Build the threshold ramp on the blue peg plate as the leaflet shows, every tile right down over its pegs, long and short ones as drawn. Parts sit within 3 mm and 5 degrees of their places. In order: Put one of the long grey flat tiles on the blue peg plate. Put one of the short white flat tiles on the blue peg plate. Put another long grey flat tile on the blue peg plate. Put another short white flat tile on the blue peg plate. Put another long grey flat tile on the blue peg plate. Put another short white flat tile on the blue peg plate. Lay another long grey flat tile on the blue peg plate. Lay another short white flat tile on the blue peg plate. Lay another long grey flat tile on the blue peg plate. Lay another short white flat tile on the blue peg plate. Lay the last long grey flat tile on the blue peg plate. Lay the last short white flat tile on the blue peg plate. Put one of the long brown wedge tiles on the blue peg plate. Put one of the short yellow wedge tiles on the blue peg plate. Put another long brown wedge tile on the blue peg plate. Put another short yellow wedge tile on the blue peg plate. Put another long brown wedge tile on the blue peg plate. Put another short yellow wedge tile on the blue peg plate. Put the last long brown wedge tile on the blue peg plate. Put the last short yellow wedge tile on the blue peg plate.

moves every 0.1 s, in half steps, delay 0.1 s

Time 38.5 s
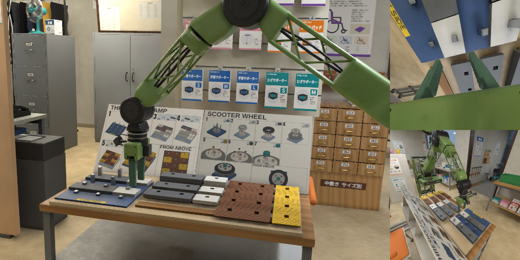C511 R459604559499600500524500597064e539459534

R601500483
R587504487
R562514491
R535520495
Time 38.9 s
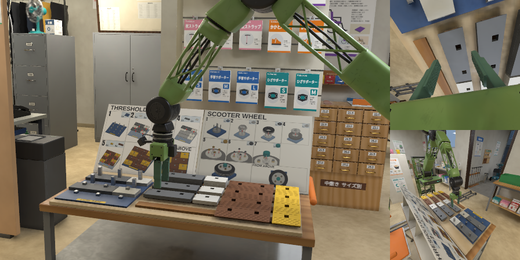C511 R479605556499600500523500597070e547450533

R513518497500500497500
R502510499
hold
R501500502
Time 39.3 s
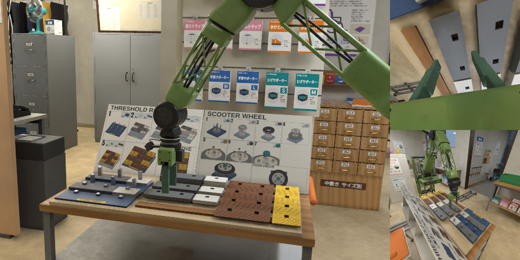C511 R482608555500600500523500597070e546451534

hold
hold
hold
R500510500
R500520500500498500500
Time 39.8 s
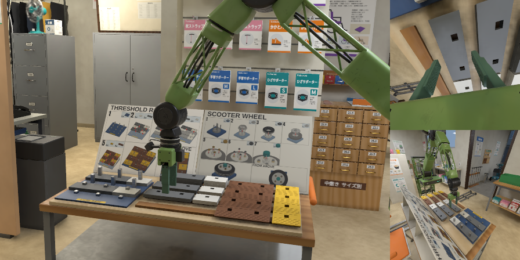C511 R482608556500600500523500597070e545451534

R500524500
R500520500
R500514500
R500508500
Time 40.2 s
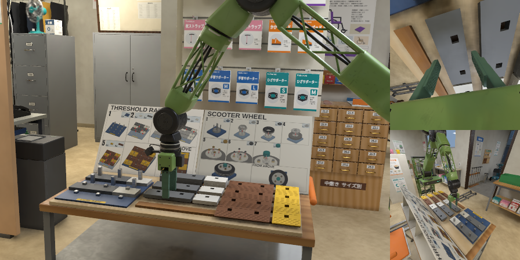C511 R482613556500600500523500597070e543454535

hold
R500502500500500500460
R500500500500500500460
R500500500500500500460
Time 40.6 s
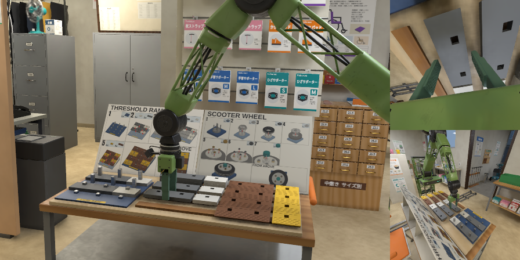C511 R482614556500600500523500597070e543454535

hold
hold
hold
R500500500500500500460
R500500500500500500460
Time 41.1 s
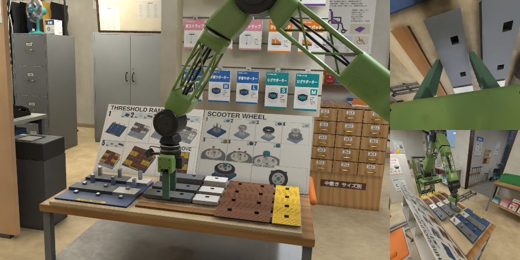C511 R482614556500600500523500597056e543454535

R500500500500500500490
R500500500500500500490
R500496500500500500490
R500484500
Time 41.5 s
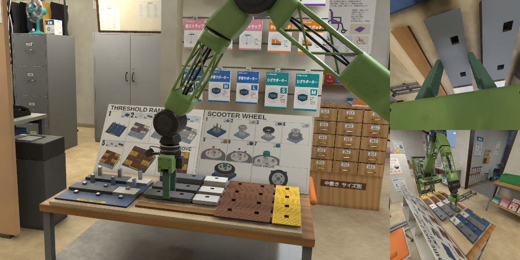C511 R482614556500600500523500597055e543454535

R497468500
R487450506
R471442515
R452454526
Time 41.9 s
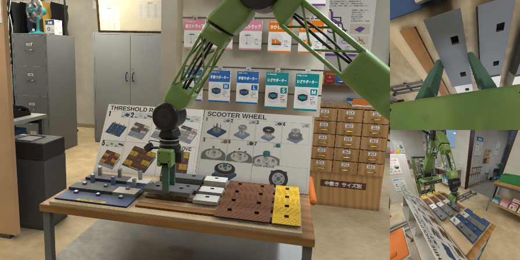C511 R480605556500600500523500597055e547450534

R432472537
R419488542
R415496545
R415502545
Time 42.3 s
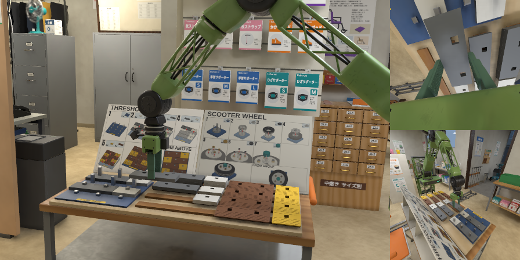C511 R464599565501600500523500597055e541458538

R415502545
R417500544
R424502540
R446508528
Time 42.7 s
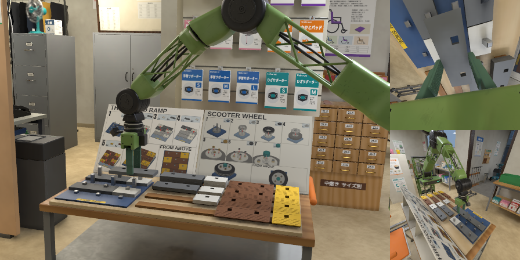C511 R446600575501600500523500597055e533472542

R467512516
R483514508
R497510503
R501506502
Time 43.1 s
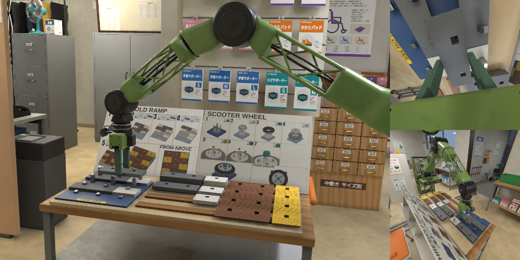C511 R439602578500600500523500597055e530477544

hold
hold
hold
hold
R502506499
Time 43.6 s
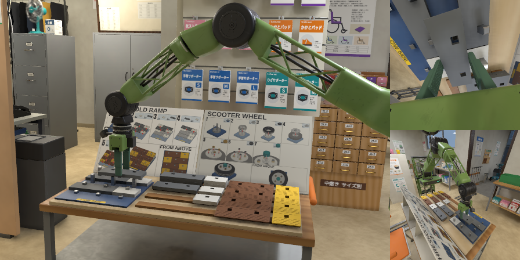C511 R439603578500600500523500597055e530477544

R502512499
R500516500
R500516500
R500524500
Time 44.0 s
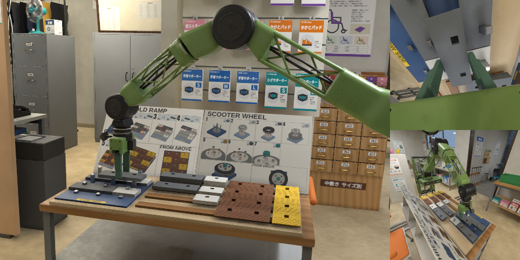C511 R440606578500600500523500597055e529479544

R500532500
R500530500
R500520500
R500510500
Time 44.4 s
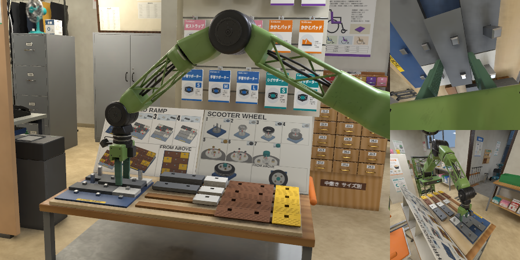C511 R440612578500600500523500597055e528482545

hold
hold
R500500500500502500510
R500500500500502500505
